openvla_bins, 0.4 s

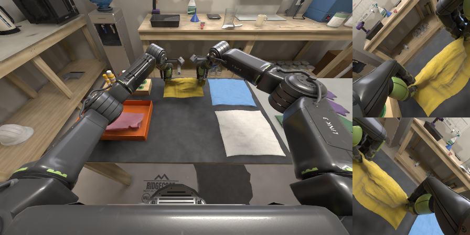R 133 -222 689, -2 61 79, -22 -78 59, 0, tips 13 37 125, 17 51 125, 3 50 126, -13 47 122, -28 49 109. L -43 -221 698, 1 60 80, -22 78 -58, 0, tips 16 -34 123, 22 -46 124, 5 -45 124, -12 -47 122, -28 -49 109. Base. Head 0 52. Camera 494, 0 -61 -79

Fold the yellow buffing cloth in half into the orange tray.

128 126 99 128 124 123 2 128 128 128 128 128 128 128 128 128 128 128 128 128 128 128 128 121 98 127 126 128 0 128 128 128 128 128 128 128 128 128 128 128 128 128 128 128 128 128 128 128 128
